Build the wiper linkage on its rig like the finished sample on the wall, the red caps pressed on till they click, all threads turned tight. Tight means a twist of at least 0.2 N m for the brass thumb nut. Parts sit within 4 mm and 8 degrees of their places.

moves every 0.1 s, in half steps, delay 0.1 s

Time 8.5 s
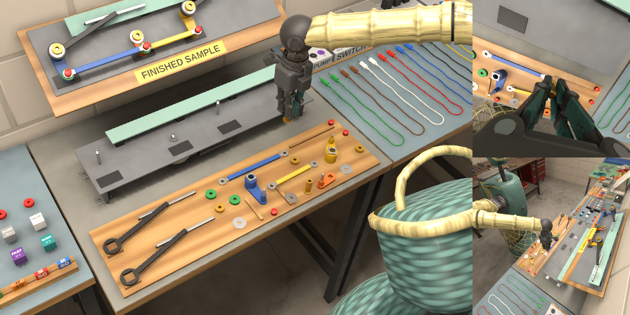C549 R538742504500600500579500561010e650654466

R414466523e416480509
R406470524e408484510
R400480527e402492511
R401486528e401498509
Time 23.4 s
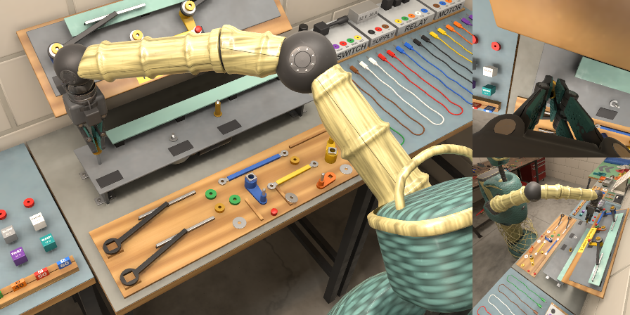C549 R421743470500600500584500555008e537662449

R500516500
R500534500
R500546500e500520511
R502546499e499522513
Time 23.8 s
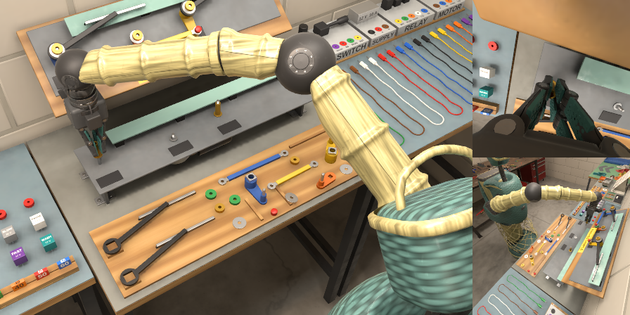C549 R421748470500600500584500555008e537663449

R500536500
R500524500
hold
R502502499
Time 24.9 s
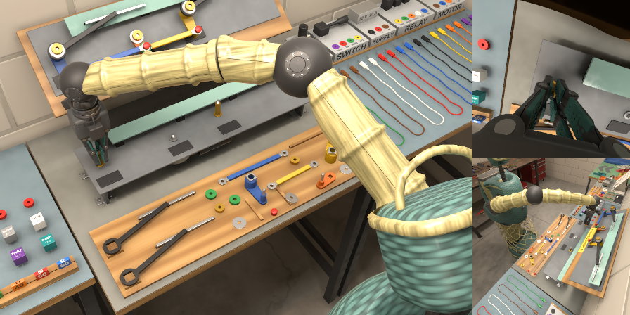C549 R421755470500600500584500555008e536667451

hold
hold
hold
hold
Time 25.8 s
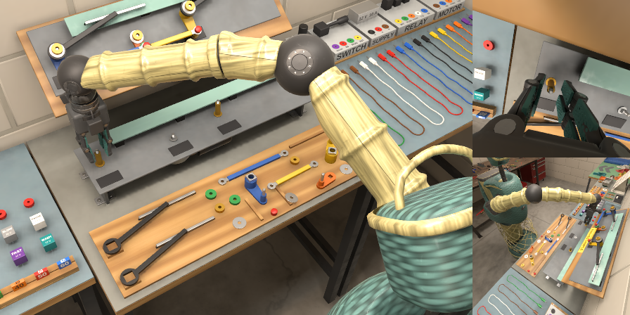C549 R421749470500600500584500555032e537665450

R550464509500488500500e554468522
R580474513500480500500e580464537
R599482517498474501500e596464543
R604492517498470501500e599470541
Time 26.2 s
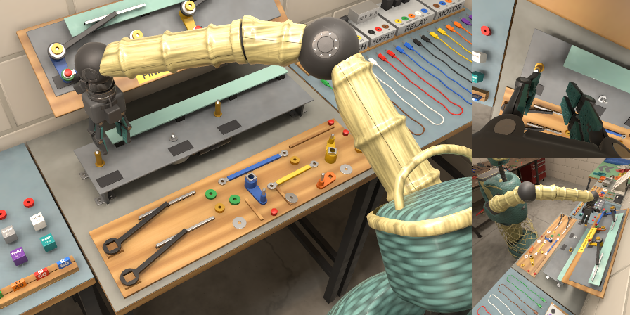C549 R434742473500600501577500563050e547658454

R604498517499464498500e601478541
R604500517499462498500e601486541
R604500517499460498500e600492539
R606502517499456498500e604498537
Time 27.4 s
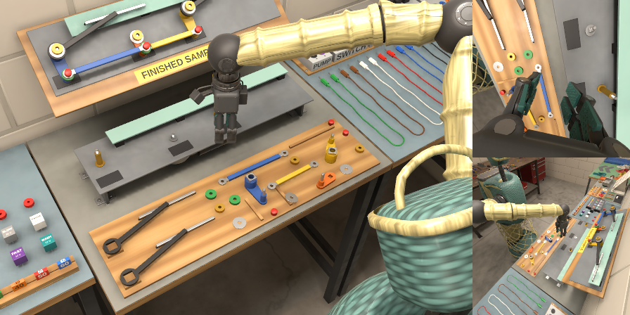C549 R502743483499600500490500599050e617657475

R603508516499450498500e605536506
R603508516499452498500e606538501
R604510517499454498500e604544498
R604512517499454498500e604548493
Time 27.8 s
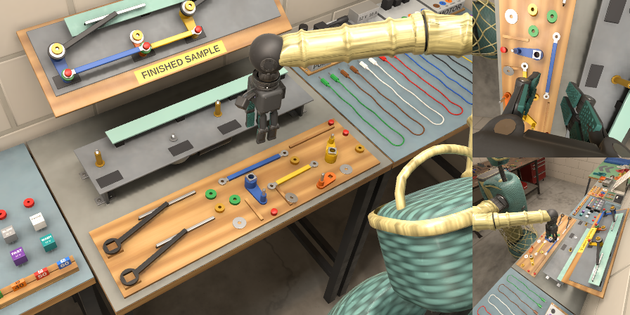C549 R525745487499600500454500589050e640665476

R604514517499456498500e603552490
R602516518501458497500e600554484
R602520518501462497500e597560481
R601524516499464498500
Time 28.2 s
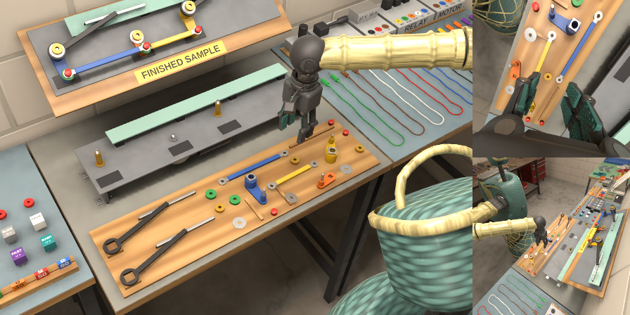C549 R547748490499600500428499570050e664676473

R594528515499468498500
R583532514499474498500
R564538511501480497500
R550540509501484497500
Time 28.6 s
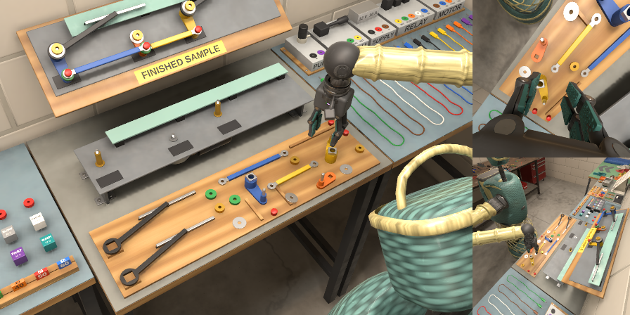C549 R568756494499600500414499550050e686693466

R530538504
R513534501499496498500
R503520501
R500506500
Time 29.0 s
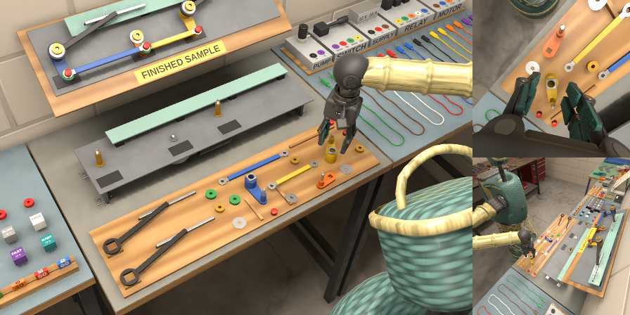C549 R572762494500600499411500546050e689697465

R499500498
hold
hold
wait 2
R499520498
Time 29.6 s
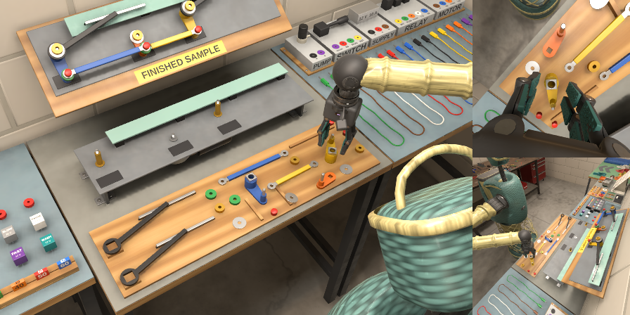C549 R572763494500600499411500546050e689697465

R498538496
R498542496
R497532499e502514504
R499516498
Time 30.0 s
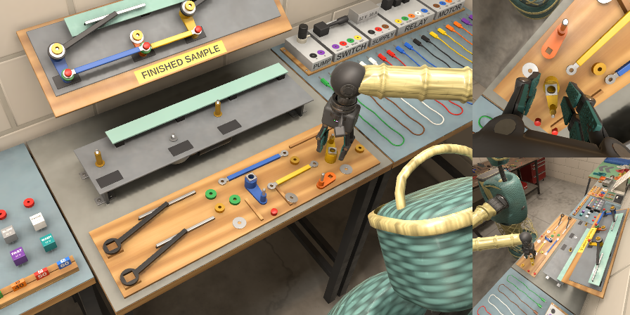C549 R572770494500600499411501546050e688699466

R499504498
hold
R500498500501500502460
R500500500500500500460
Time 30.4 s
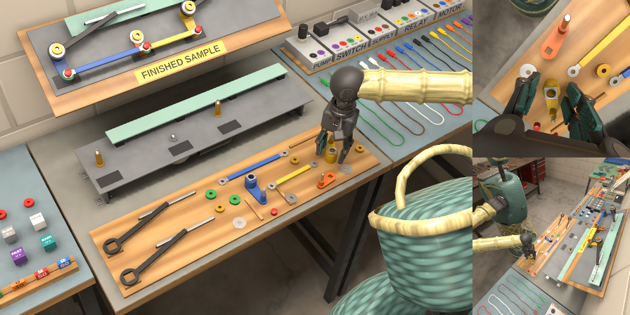C549 R572771494500600499411501546050e688700466

R500500500500500500460
R497500499500500500470
hold
hold
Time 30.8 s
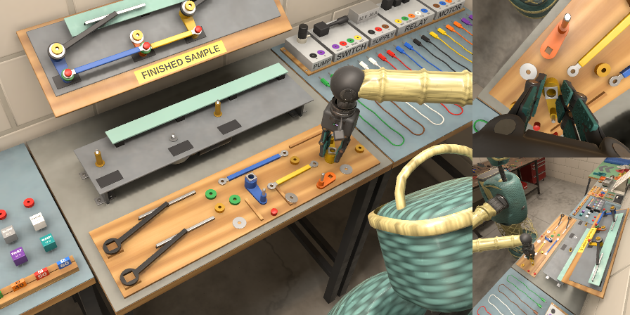C549 R572771494500600499411500546030e689700466

hold
hold
R499478498
R497456499500504500500
R492436501500516500500
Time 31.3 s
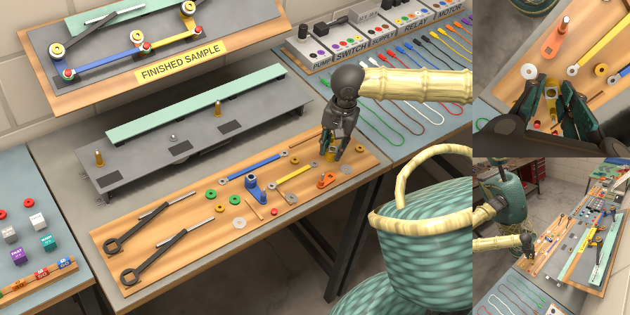C549 R572767494500600499412500547030e689699466

R484428503502530499500
R472426506502542499500
R463430510500548500500
R449438514500554500500e452448515
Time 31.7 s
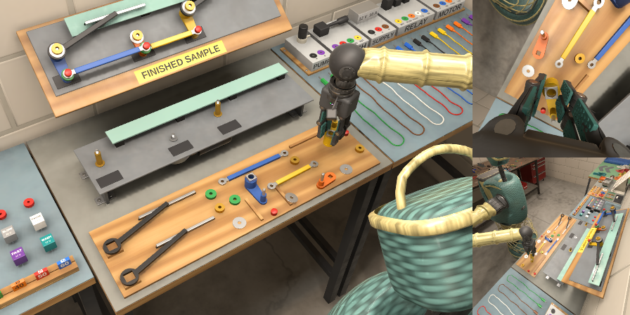C549 R568754495500600500426500567030e686693466

R439444516500562500500e440444518
R428452521500570500500e429438518
R420456522501576502500e420436516
R415464525501580502500e414438514
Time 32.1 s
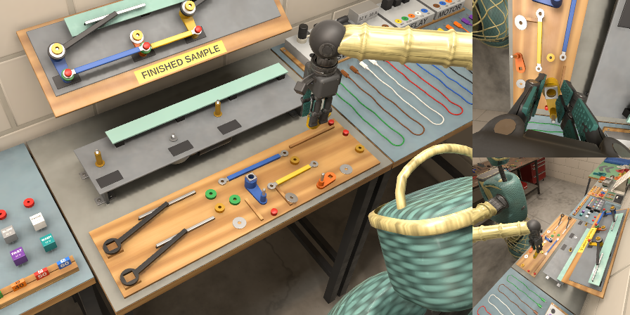C549 R554742500500600500466500594030e673680470

R415470525501582502500e412442513
R415478525501582502500e411448511
R416482524503582501500e409452507
R413486525502584499500e406454504
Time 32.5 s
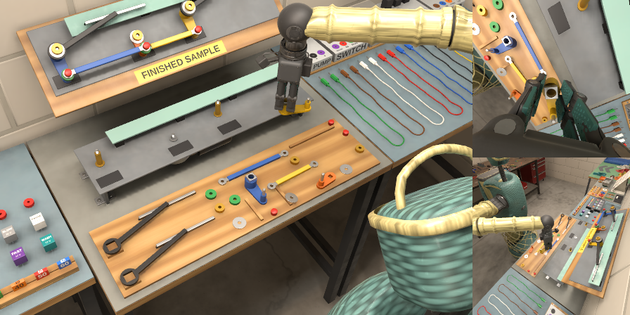C549 R533736506500600500534500594030e649665473

R409488527501584502500e400458502
R405492527501580502500e397462500
R403494528501580502500e389468497
R401496528503572501500e388476495
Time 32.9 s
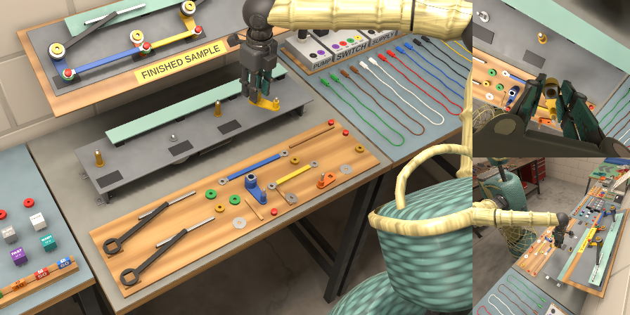C549 R515734511500600500578500563030e631658474

R403500528503564501500e391486496
R416508524501548502500e408498499
R438516519501530502500e433506501
R468520512501516502500
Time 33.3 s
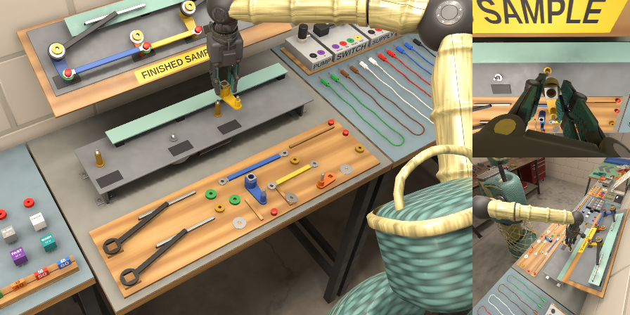C549 R496735517500600500597500525030e608655473

R491518504
R502516499
R502512499
R500508500
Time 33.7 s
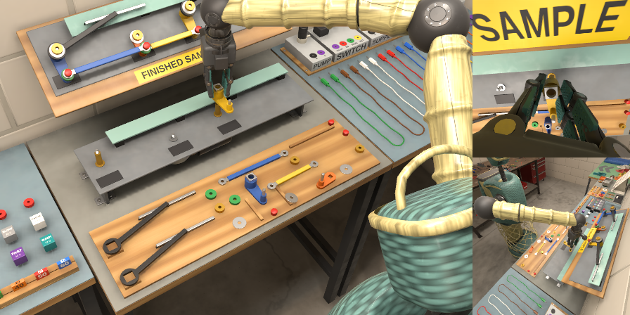C549 R494740518499600501598501521030e603656474

hold
hold
hold
hold
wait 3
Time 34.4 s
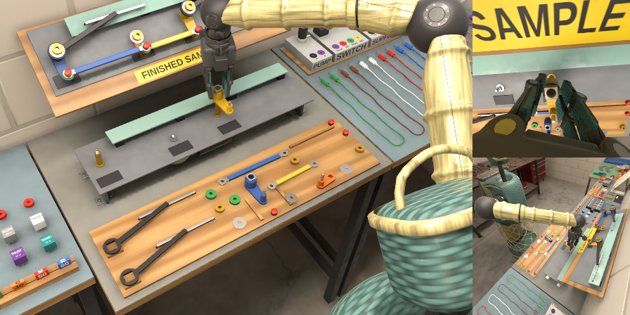C549 R494740518499600501598501521030e603656474

R501498497501500497500
R501500497
R499504498
R499508498
R499510498
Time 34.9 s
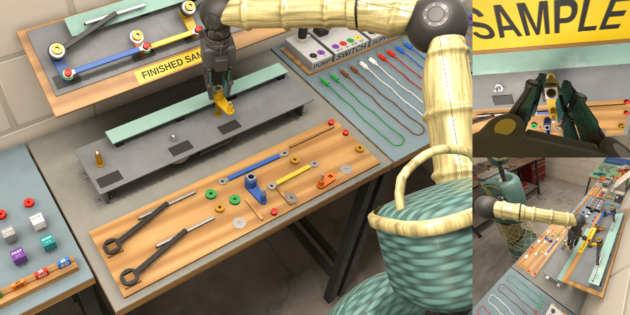C549 R494741518500600501598499521030e603656474

R499508498
R499508498
R499508498
R500508500
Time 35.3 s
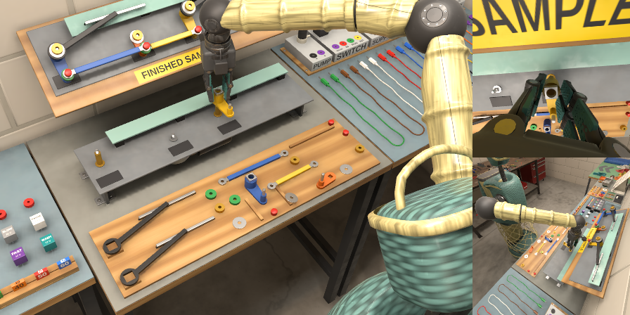C549 R494743518501600501598499521030e602657474

R500508500
R499508498
R499506498
hold
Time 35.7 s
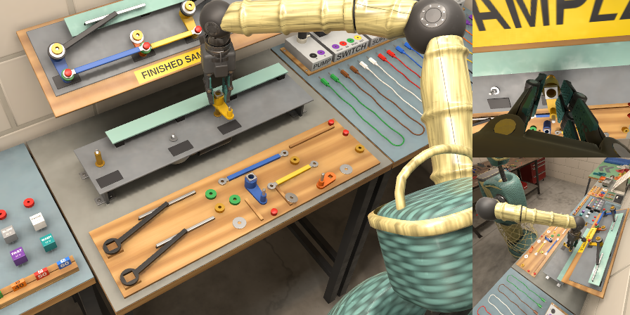C549 R494745518500600501598499521030e602657474

hold
hold
R500510500e501512506
R500524500
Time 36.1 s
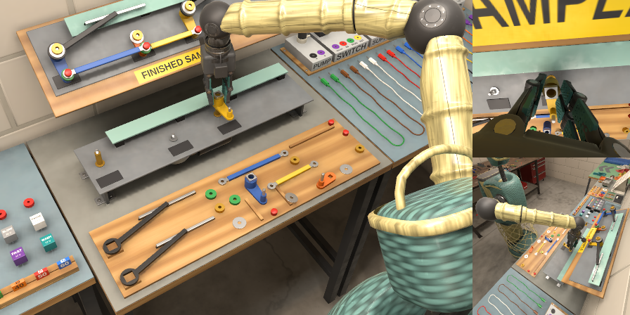C549 R494745518500600501598499521030e602657474

R500534500
R499532498
R499524498
R499516498
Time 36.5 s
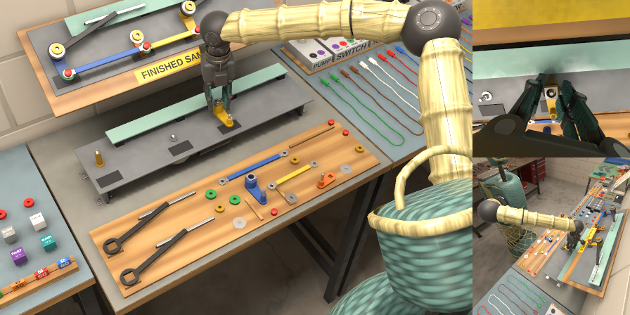C549 R494753518500600501598499521030e602660476

hold
R500502500
hold
hold
R500500500500498500520
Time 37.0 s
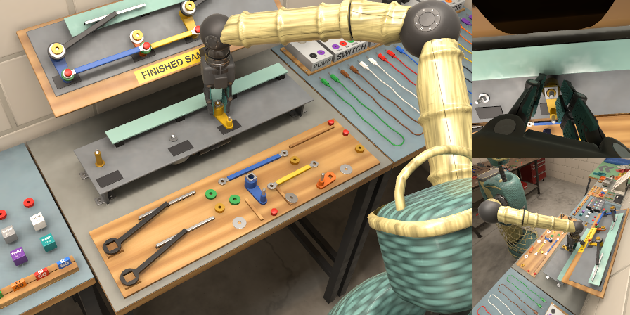C549 R494754518500600501598499521030e601661476

hold
R499500498500500500500
hold
hold
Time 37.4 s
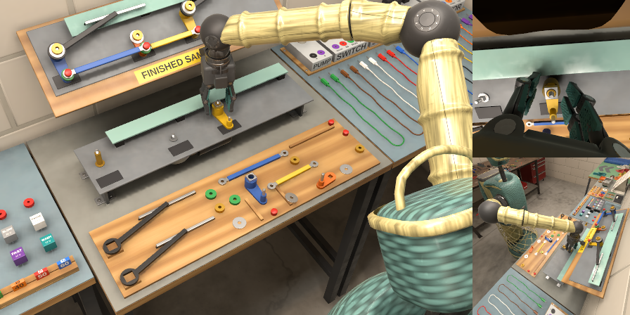C549 R494754518500600501598500521050e601661476

hold
R500476500
R501454497e508486494
R504448489e514482492
R511458475e519478489
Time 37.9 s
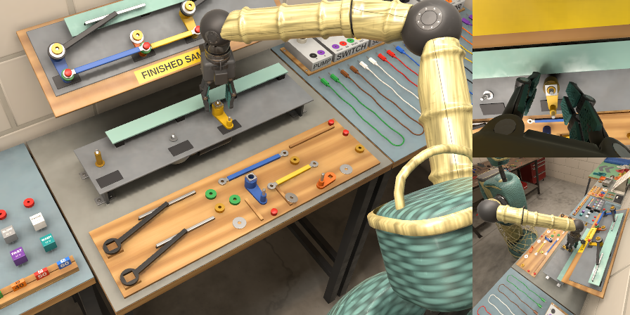C549 R494748518500600501598500521050e603658475

R523474448e536474486
R537488420e552470484
R547498403e558470483
R547504398e556472484
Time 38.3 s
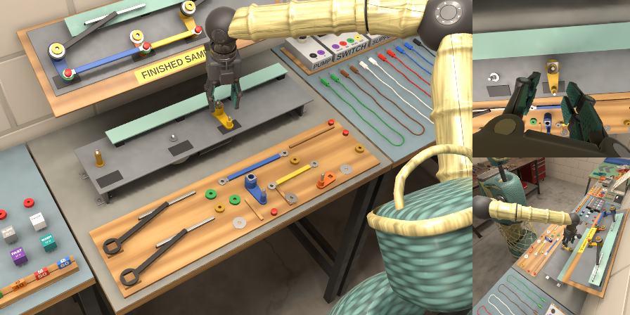C549 R500743505500600501598500521050e613652471

R547514398497502499500e552478484
R546520401e546482484
R546530405e538488487
R540538412e527492492
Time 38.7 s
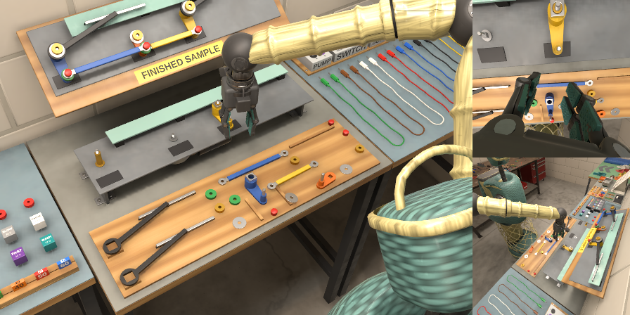C549 R509746486500600501598500521050e621648468

R531550432e514500498
R522558451e502506505
R513556470e493512510
R505546487e490512511
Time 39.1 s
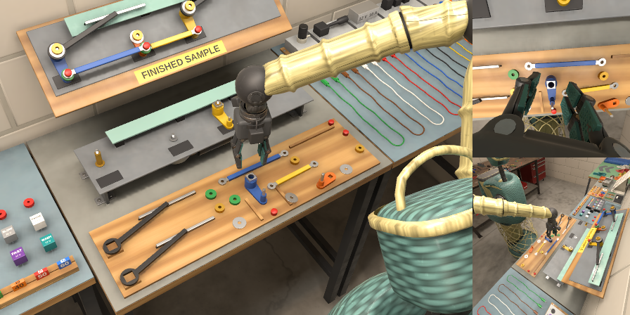C549 R516758470500600501598499521050e624648468

R502528495e492510508
hold
R500500500500502500500
hold
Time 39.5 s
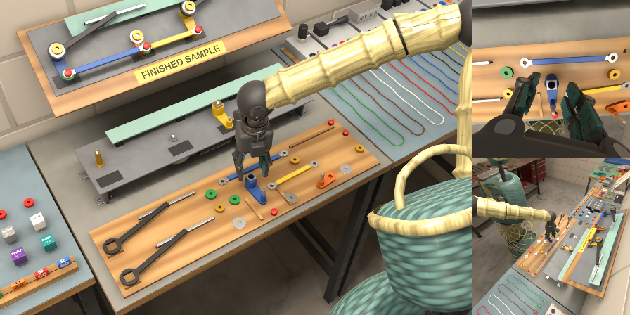C549 R517763469501600500598499521050e623649469

hold
hold
R500498500
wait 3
R500520500
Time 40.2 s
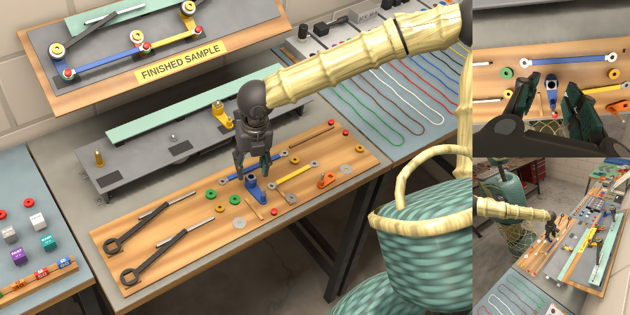C549 R517763469501600500598499520050e623649469

R501540502500498500500
R501542502
R500532500e491516510
R501518497
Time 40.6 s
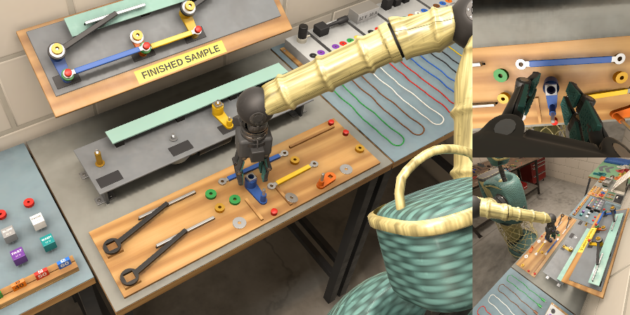C549 R517769469501600500598499521050e621651470

hold
hold
R500500500500500500460
R500500500500500500460
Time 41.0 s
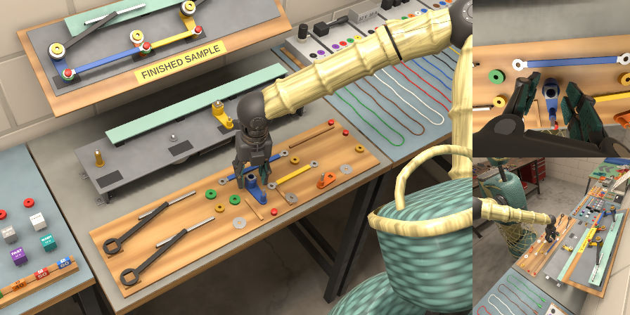C549 R517771469501600500598499521050e621652471

R500500500500500500460
R499498498500500500470
hold
hold
hold
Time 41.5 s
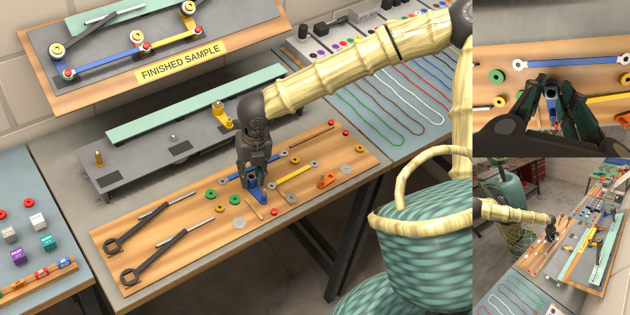C549 R517771469500600500598500521030e621652471

hold
R500476500
R497452499
R490434498e513480485
R479428498e505482487
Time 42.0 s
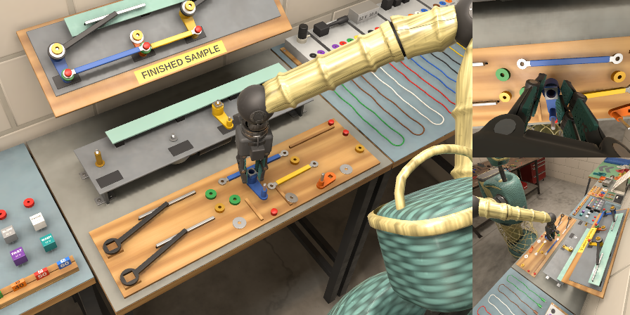C549 R516763469500600500598500521030e623649469

R466430502e490478487
R454434501e472478486
R438440499e455480487
R425446498e442484488
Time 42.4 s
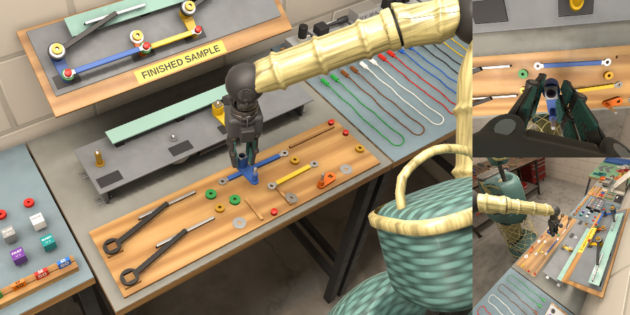C549 R508750469501600500598499521030e620646467

R412452499e427488488
R403458499e416492489
R397466500500498500500e409496488
R393472501e403502488
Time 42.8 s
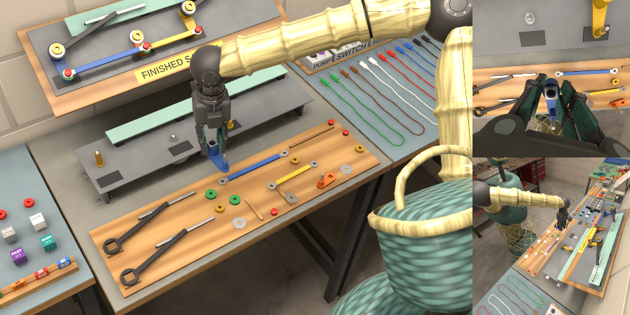C549 R489740470501600500598499521030e605643464

R391478500e402508486
R390484498e401512485
R388486499e399518484
R389490501e400522481
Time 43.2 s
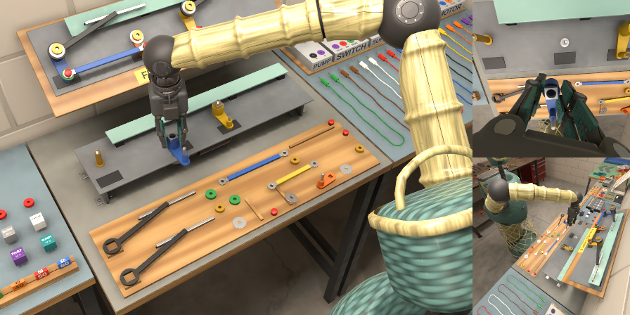C549 R465735470502600500598499522030e583645462

R386492500501498502500e398530477
R386496500e396534474
R389498501e398540471
R391500500e398544466
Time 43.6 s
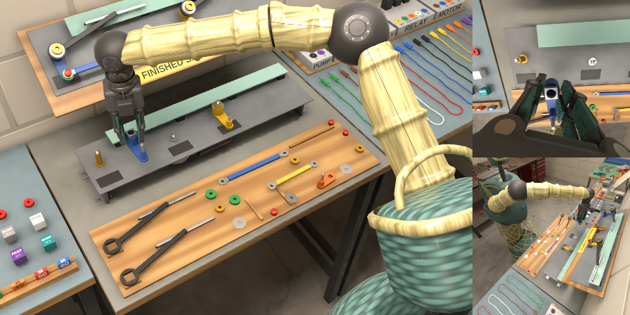C549 R440734470501600499597499522030e560651457

R404508501503500501500e409546468
R422514502e425544474
R454518501
R486520502
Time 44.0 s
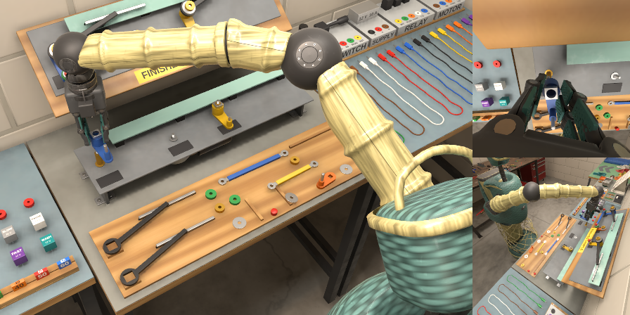C549 R420737470502600500597498522030e538662450

R501518502
R503514503
R501508502
R500502500
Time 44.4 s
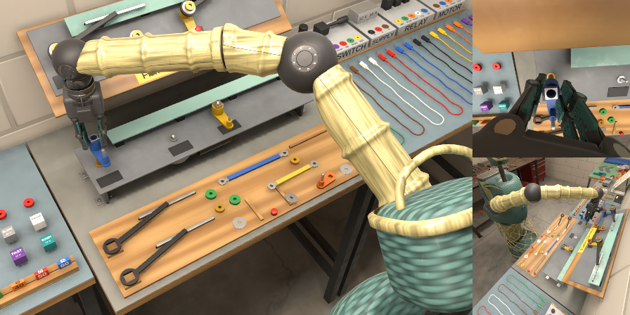C549 R421740470501600500597499522030e538663450

hold
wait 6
R501500502
R501504502
R500508500
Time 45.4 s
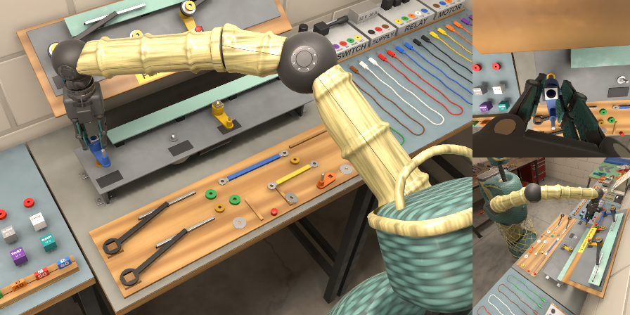C549 R421740471501600500597499522030e538664451

R499510498
R499508498
R500508500
R500508500
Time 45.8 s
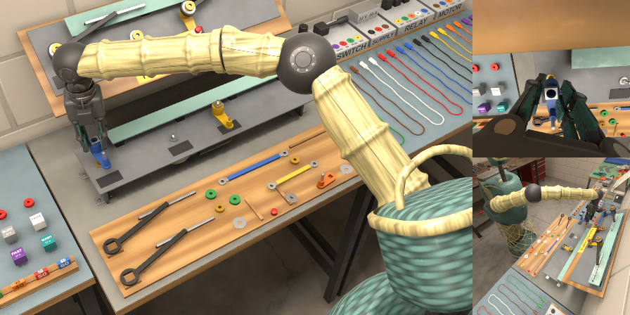C549 R420742471501600500597499522030e537664451

R500508500
R499508498
R499510498
hold
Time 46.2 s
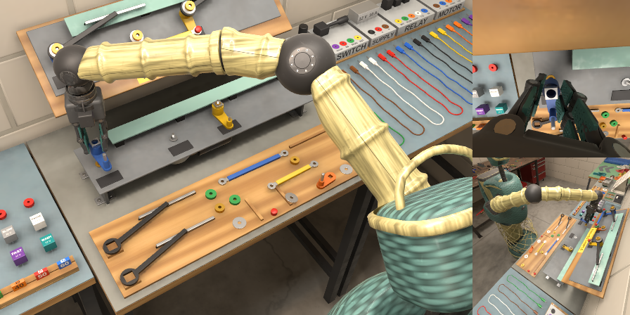C549 R420745471501600500597499522030e537665451

R502502499
hold
hold
hold
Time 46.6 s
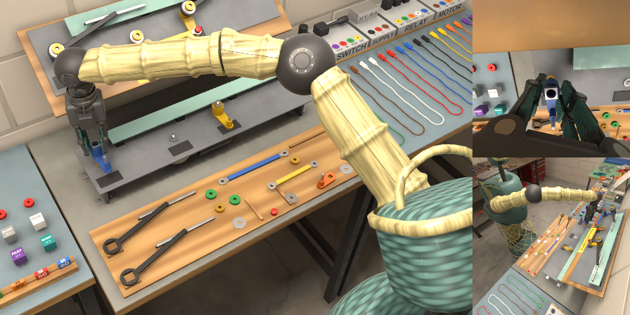C549 R421745471501600500597499522030e537665451

R500512500
R500524500
R500532500e500518511
R500532500e500518511
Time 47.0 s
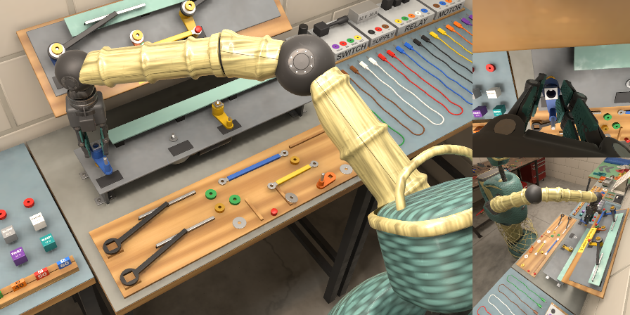C549 R421748471501600500597499522030e537666451

R500526500
R499516498
R499508498500498500500
hold
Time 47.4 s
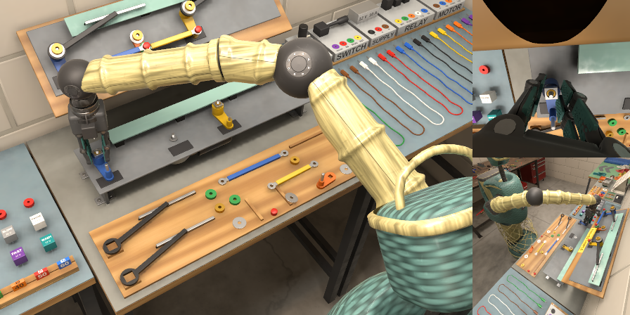C549 R420754471501600500597499522030e536669453

hold
hold
hold
R502500499500500500520
hold
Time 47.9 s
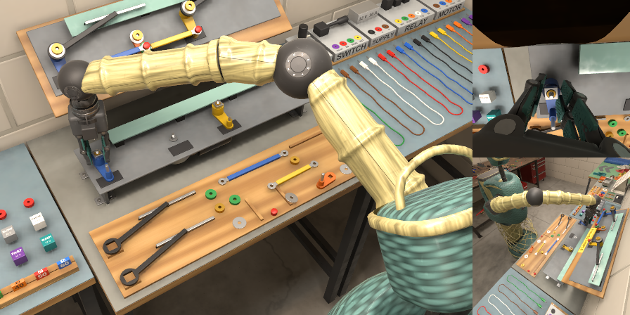C549 R420754471501600500597499523030e536669453

hold
hold
hold
hold
R500478500
